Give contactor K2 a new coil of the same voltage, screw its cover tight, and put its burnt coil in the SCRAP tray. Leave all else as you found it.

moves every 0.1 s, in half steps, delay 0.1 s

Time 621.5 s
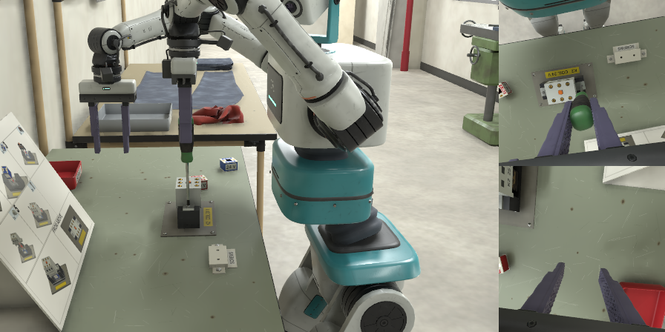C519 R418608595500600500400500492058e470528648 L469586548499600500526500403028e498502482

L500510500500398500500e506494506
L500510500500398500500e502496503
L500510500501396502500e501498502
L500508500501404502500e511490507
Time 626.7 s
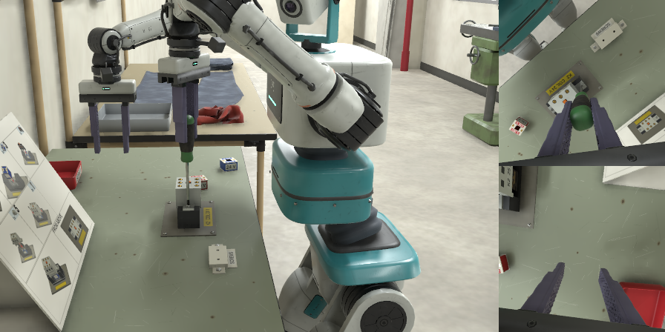C519 R418608595500600500400500492058e470528648 L469586548499600500474500403028e491509477

L498504501500394500500e530466519
L500504500501394502500
L502506499501394502500e536466520
L500506500500394500500e525474517
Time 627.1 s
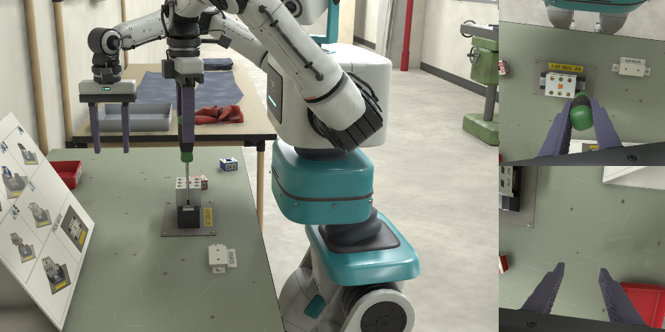C519 R418608595500600500400500492058e470528648 L469586548499600500551500414028e498502481

L500506500500394500500e512488512
L500506500500394500500e506494506
L500504500500404500500
L500498500500446500500
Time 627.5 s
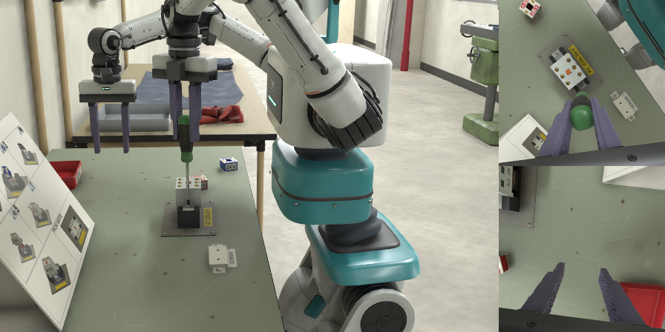C519 R418608595500600500400500492058e470528648 L469586548500600499596500474028e500499484

L500492500500498500500
L500490500500548500500
L500494500500584500500
L500500500502600499500e469530477
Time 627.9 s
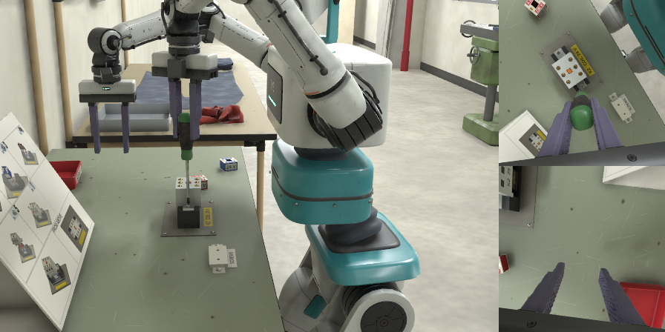C519 R418608595500600500400500492058e470528648 L469585548500600499585500447028e497502481

L498500501502602499500
L500500500500602500500
L500500500500602500500e473530486
L500500500500602500500
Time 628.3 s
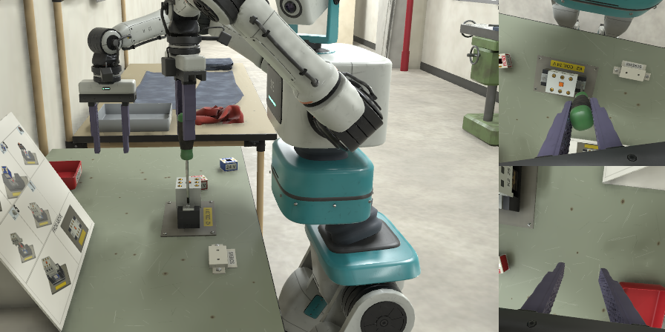C519 R417608595500600500400500492058e470528648 L469585548499600500522500402028e491509477

L501500502500600500500
L500500500500600500500e477532493
L500500500500602500500
L500500500500602500500e478532495
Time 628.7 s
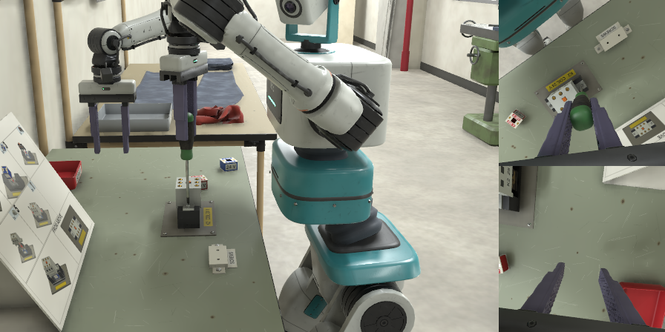C519 R418608595500600500400500492058e470528648 L469585548499600501447500415028e485517475

L500500500500602500500
L501500502500602500500e485524498
L501500502500602500500e491516501
L501500502500602500500
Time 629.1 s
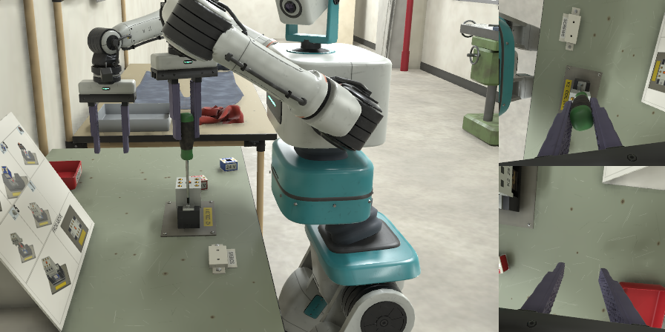C519 R418608595500600500400500492058e470528648 L469585549500600501403500477028e482522474

L502500499500602500500e484528501
L500500500500602500500
L500500500500602500500e485526502
L500500500500602500500
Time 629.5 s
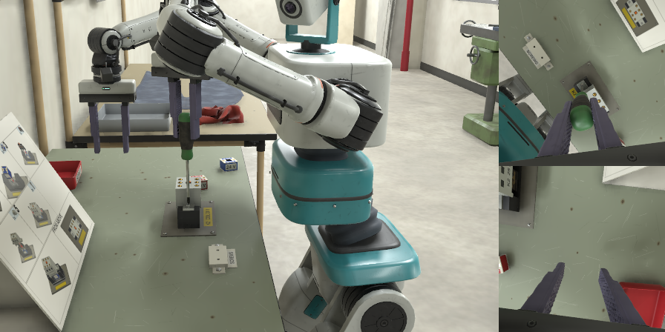C519 R417608595500600500400500492058e470528648 L469585549501600501415500553028e478529474

L502500499500602500500
L499500498500602500500e488526503
L500500500500602500500e497508502
L500498500500602500500e500498500
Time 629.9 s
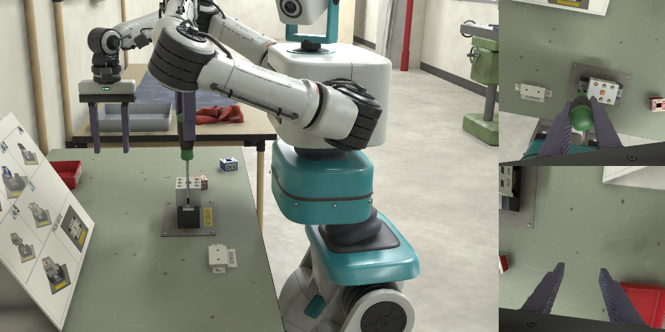C519 R417608595500600500400500492058e470528648 L469585548501600500477500597028e476534475

L500500500500596500500
L500508500500558500500
L500514500500520500500
L500508500
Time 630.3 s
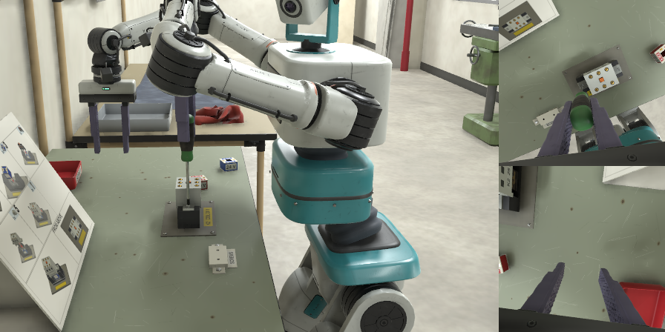C519 R417608595500600500400500492058e470528648 L469586548501600500523500597029e474536476

hold
hold
hold
L500504500500454500500e507486496
L500504500500410500500
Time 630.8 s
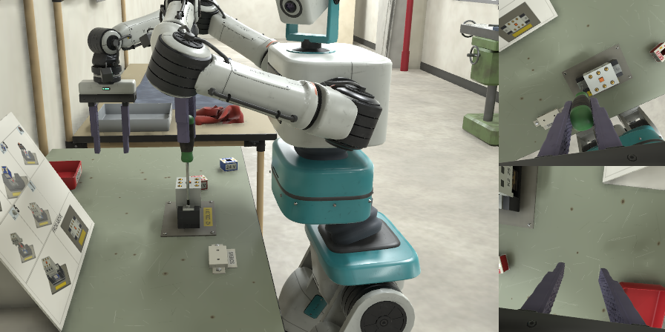C519 R418608595500600500400500492058e470528648 L469586548500600500523500597028e474536476

L500504500500396500500e513474494
L501504502500394500500
L501504502500394500500e516470495
L500504500500394500500
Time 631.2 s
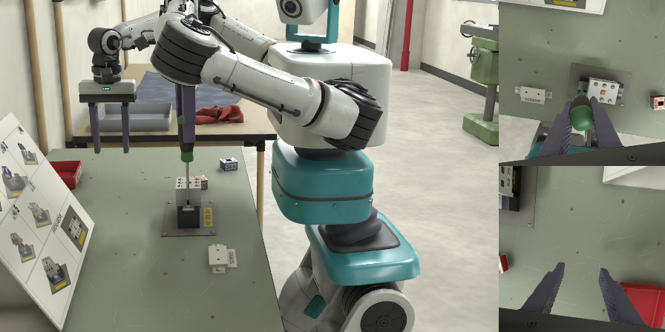C519 R418608595500600500400500492058e470528648 L469586548500600500444500583028e478528474

L500504500502394499500
L498504501500394500500e518470498
L499504503500394500500
L501504502500394500500e520466502
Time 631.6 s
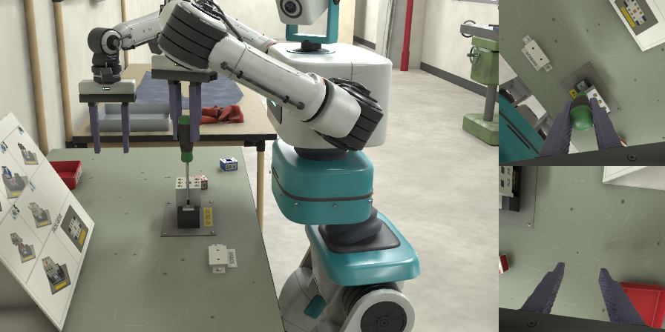C519 R418608595500600500400500492058e470528648 L469586548500600500402500519028e482522474

L500504500501394502500
L500504500501394502500e523468502
L498504501500394500500
L498504501500394500500e524466509
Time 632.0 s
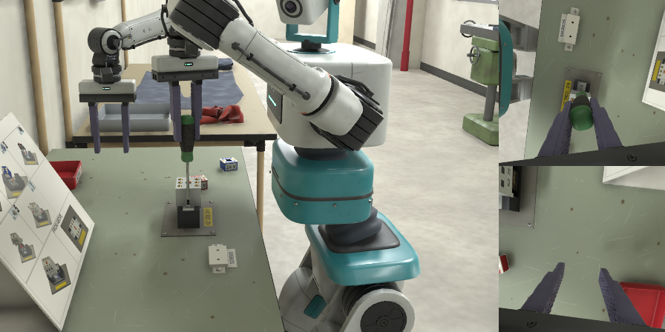C519 R418608595500600500400500492058e470528648 L469586548499600500418500443028e486515475

L498504501501394502500
L500504500501394502500e528464511
L500504500501394502500
L500504500500394500500e532466518
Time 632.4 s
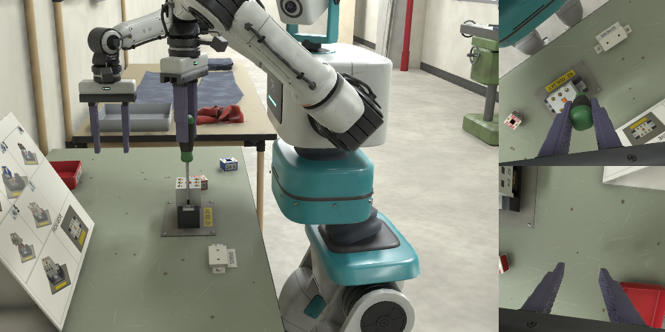C519 R418608595500600500400500492058e470528648 L469586548499600500484500401028e492507478

L498504501500394500500
L500504500500394500500e534466521
L500504500501394502500e527474516
L500504500501394502500e508492505
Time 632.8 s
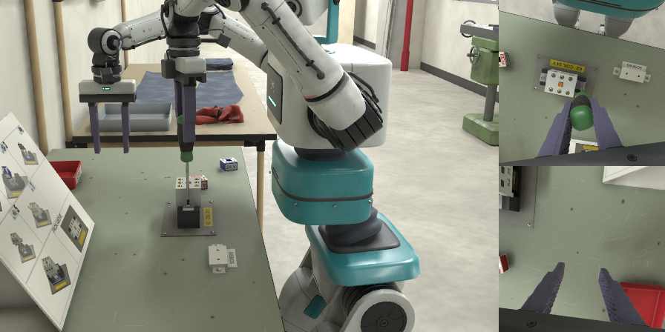C519 R418608595500600500400500492058e470528648 L469586548500600499560500420028e499501482

L500506500500396500500
L500504500500404500500
L500498500500446500500
L500492500500498500500
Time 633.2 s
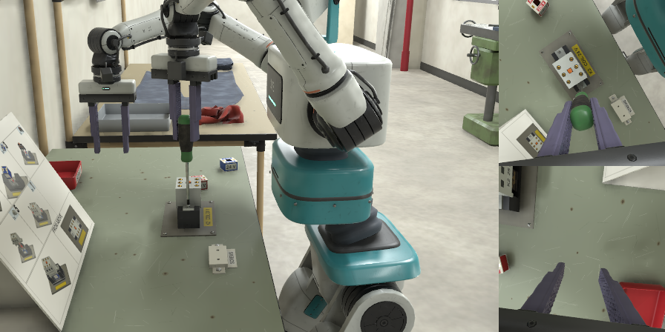C519 R418608595500600500400500492058e470528648 L469586548500600499598500479028e502498484

L500490500500550500500
L500494500500586500500
L500498500502598499500
L500500500502600499500e469532480
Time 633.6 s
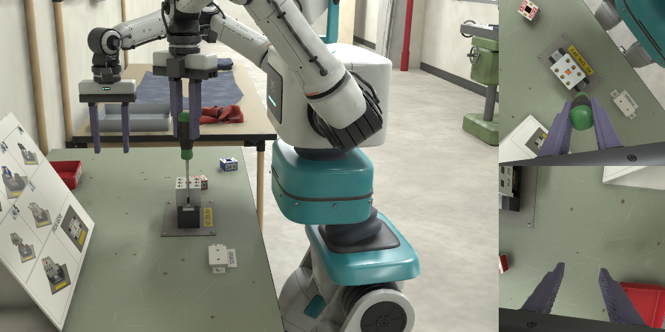C519 R418608595500600500400500492058e470528648 L469585548499600499579500439028e496504480

L498500501500602500500
L498500501500602500500
L498500501500602500500e474532488
L500500500500602500500
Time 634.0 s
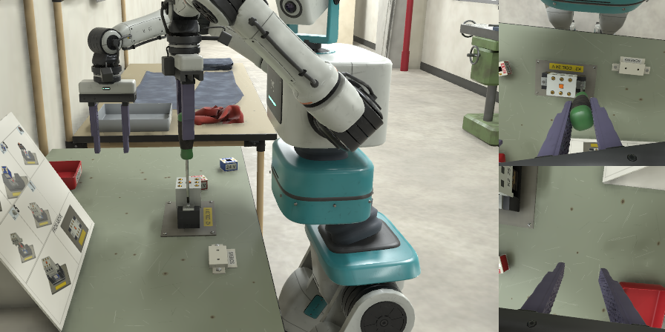C519 R418608595500600500400500492058e470528648 L469585548500600500513500401028e489511476

L503500501500602500500e476530491
L500500500500602500500
L500500500500602500500e478532495
L500500500500602500500
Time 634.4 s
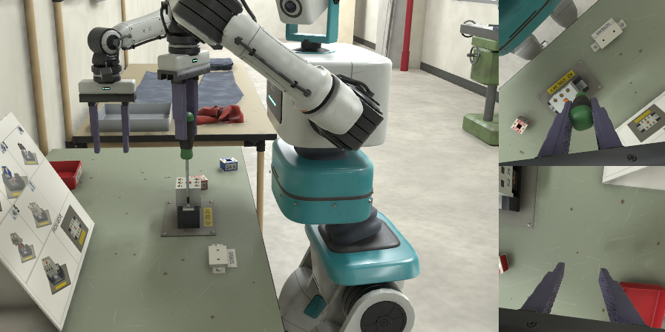C519 R418608595500600500400500492058e470528648 L469585549500600501439500421028e484518474

L501500502500602500500e485524498
L500500500500600500500e490516499
L500500500500602500500
L502500499500602500500e484528501
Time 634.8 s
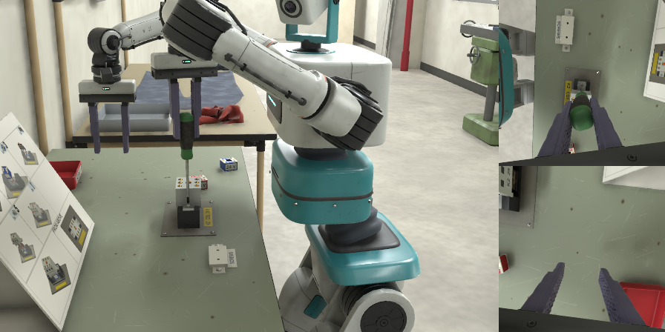C519 R418608595500600500400500492058e470528648 L469585549500600501403500477028e482522474

L502500499500602500500
L501500502500602500500e485526502
L500500500500602500500
L500500500500602500500
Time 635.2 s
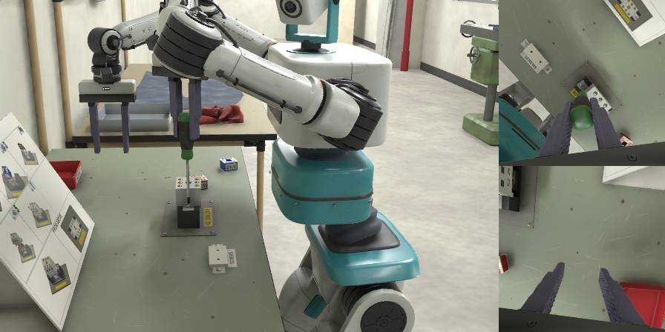C519 R417608595500600500400500492058e470528648 L469585548501600500421500561028e477530475

L500500500500602500500e489526505
L500500500500602500500e497508502
L500500500500602500500e500498500
L500500500500594500500
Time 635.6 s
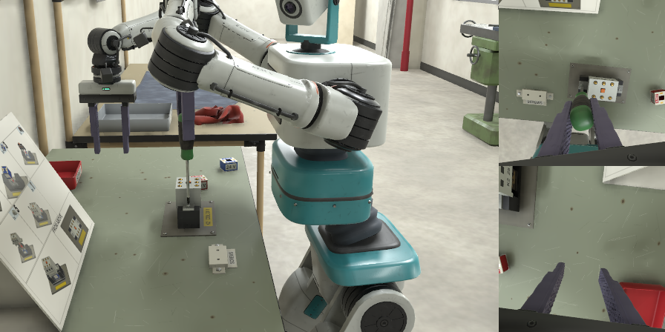C519 R418608595500600500400500492058e470528648 L469585548501600500487500599028e476533475

L500506500500558500500
L500512500500520500500
L500508500
L500504500
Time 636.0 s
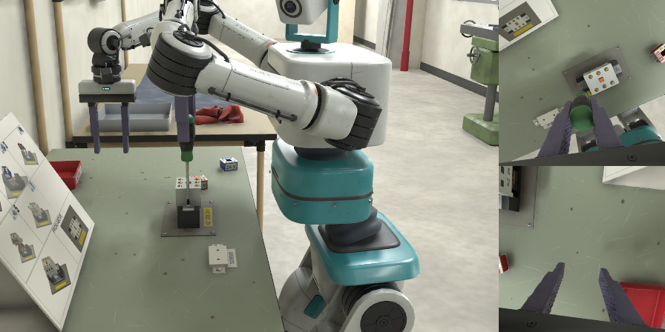C519 R418608595500600500400500492058e470528648 L469586548500600499523500597029e475536476

hold
hold
L500504500502456499500e507488493
L500504500500412500500
L500504500500396500500
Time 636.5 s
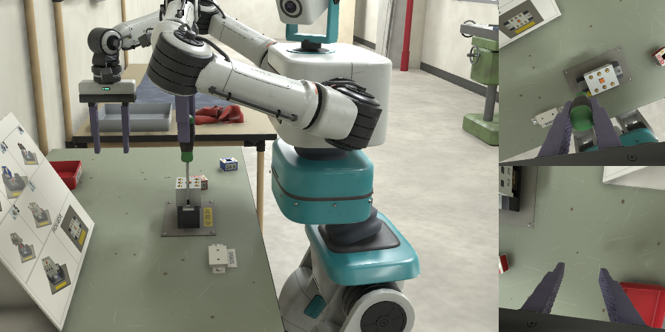C519 R418608595500600500400500492058e470528648 L469586548501600500510500600028e475534475

L501504502500394500500e515472493
L501504502500394500500
L501504502500394500500e516470495
L500504500500394500500
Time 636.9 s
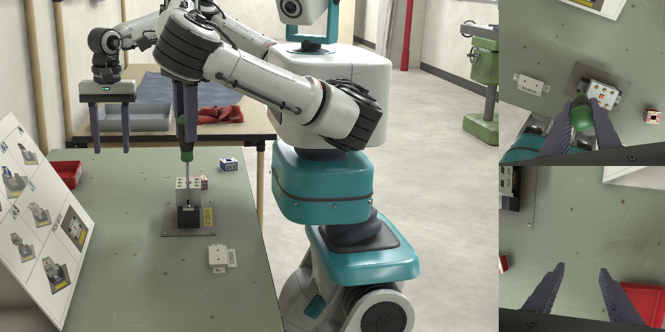C519 R418608595500600500400500492058e470528648 L469586548500600500429500571028e479527474

L500504500502394499500e518470496
L500504500500394500500
L499504503500394500500
L499504503500394500500e521468503
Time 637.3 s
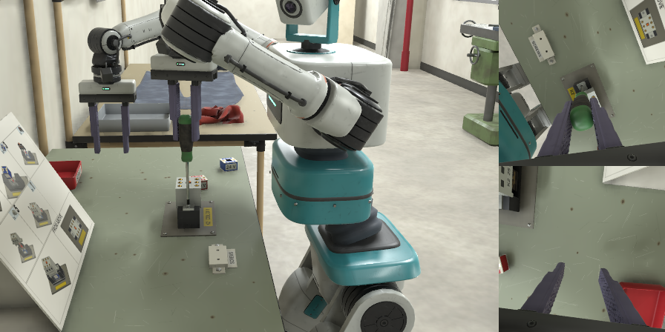C519 R418608595500600500400500492058e470528648 L469586548500600500400500499028e483520475

L498504501501394502500
L500504500501394502500e524466504
L500504500501394502500
L500504500501394502500e527466509
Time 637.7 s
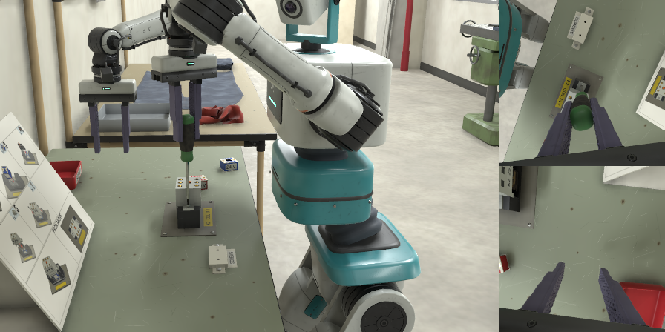C519 R418608595500600500400500492058e470528648 L469586548500600500431500427028e488513476

L498504501500394500500
L498504501500394500500e529464517
L500504500501394502500
L500504500501394502500e534466517
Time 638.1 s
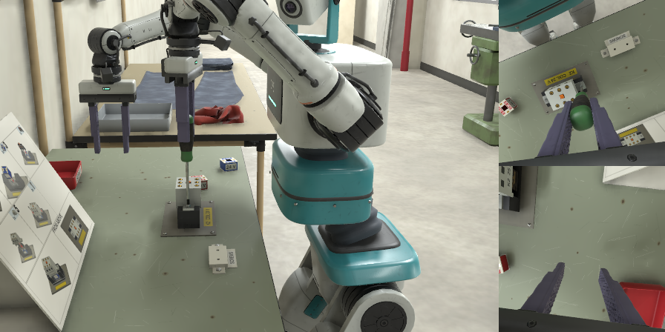C519 R418608595500600500400500492058e470528648 L469586548500600500504500400028e494505479

L500504500500396500500
L500504500500396500500e521480515
L500504500501394502500e509490506
L500504500501394502500
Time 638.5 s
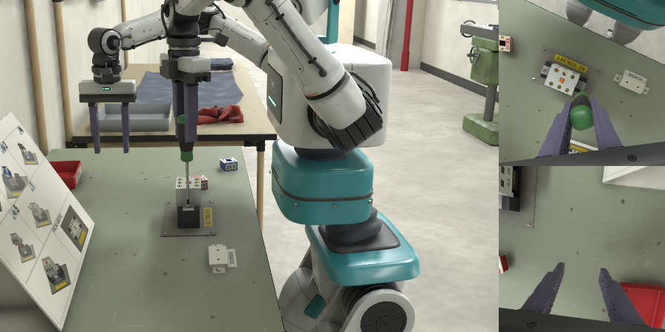C519 R418608595500600500400500492058e470528648 L469586548500600499574500433028e499501482

L500504500500402500500
L500498500500446500500
L500490500500498500500
L500490500500550500500
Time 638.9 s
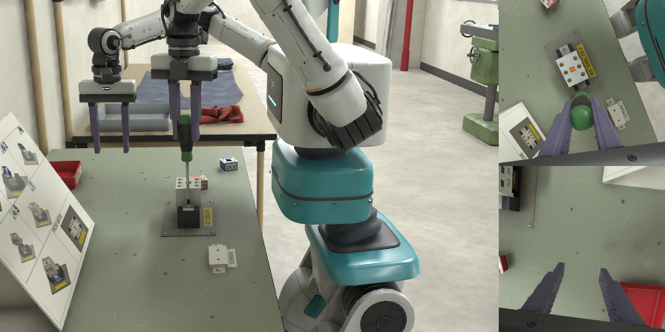C519 R418608595500600500400500492058e470528648 L469586548500600499598500479028e502498484

L500496500500586500500
L498500501500598500500
L498500501500600500500e469532480
L500500500500602500500
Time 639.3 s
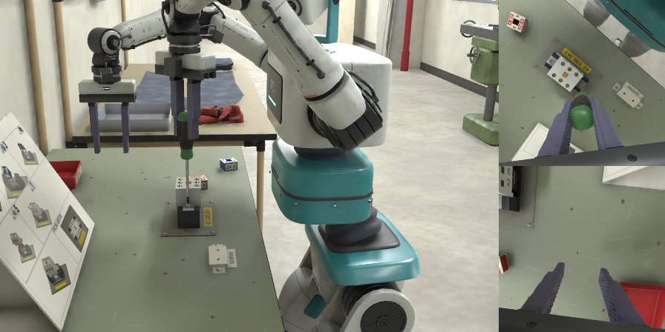C519 R417608595500600500400500492058e470528648 L469585548499600499573500431028e496503480

L500500500499602498500e472532485
L500500500499602498500
L501500502500602500500e475532490
L500500500500602500500
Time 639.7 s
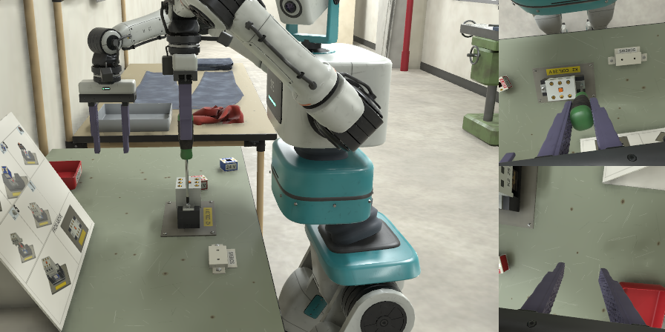C519 R417608595500600500400500492058e470528648 L469585548499600500493500400028e488513476

L500500500500602500500e479532492
L500500500500600500500
L501500502500600500500e479530497
L501500502499602498500e483524499
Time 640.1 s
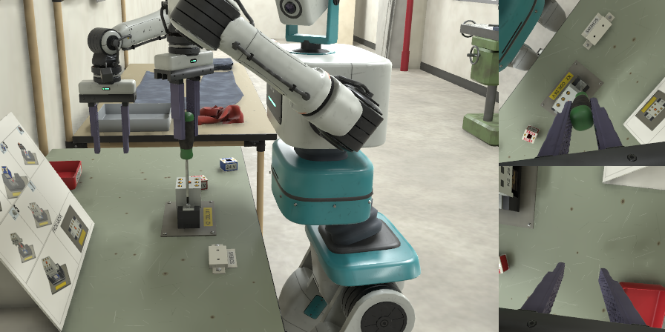C519 R418608595500600500400500492058e470528648 L469585548499600501425500434028e483520474

L500500500500602500500e488518500
L500500500500602500500
L502498499500602500500e483528499
L502500499500602500500
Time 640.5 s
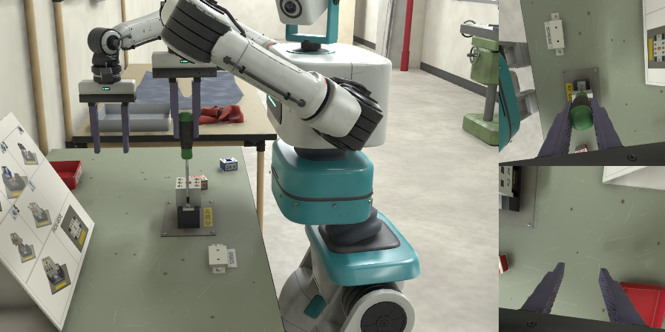C519 R418608595500600500400500492058e470528648 L469585549500600501400500507028e480525474

L500500500500602500500e485526502
L500500500500602500500
L500500500500602500500
L500500500500602500500e489526505
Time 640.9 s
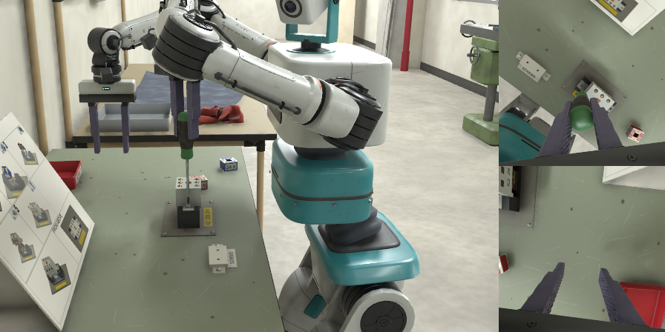C519 R418608595500600500400500492058e470528648 L469585548501600500427500568028e477530475

L500500500500602500500e497508502
L500500500500602500500e500498500
L500500500500596500500
L500506500500560500500
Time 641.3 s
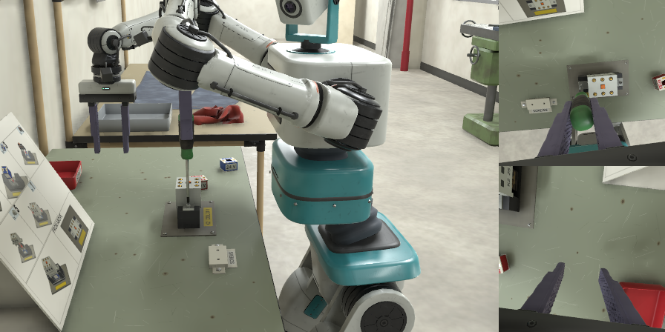C519 R418608595500600500400500492058e470528648 L469585548501600500506500600028e475534476

L500514500
hold
hold
hold
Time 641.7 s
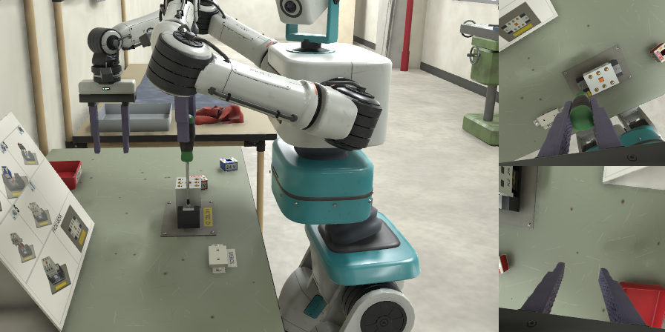C519 R418608595500600500400500492058e470528648 L469586548500600500523500597029e475536476

L500504500500456500500e507486493
L500504500500412500500
L500504500500396500500
L501504502500394500500e515472493
